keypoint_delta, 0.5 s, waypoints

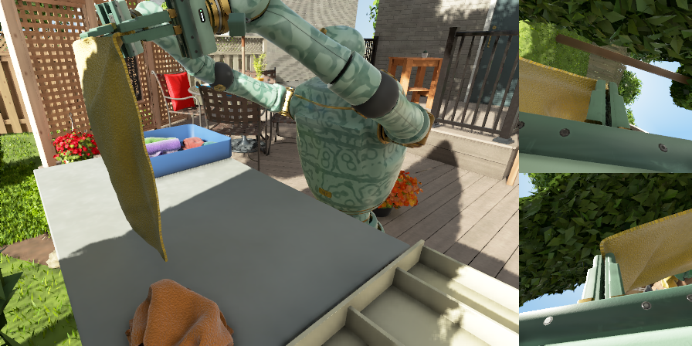R -336 -9 651, -27 21 -94, 19 97 17, 3. L -187 -16 473, -81 24 -53, -19 -97 -16, 3. Base. Camera 1232, 0 39 92, 100 -1 0

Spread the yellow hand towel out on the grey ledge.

R490512488495499503492490501 L488515488499492501496484498 B500500500
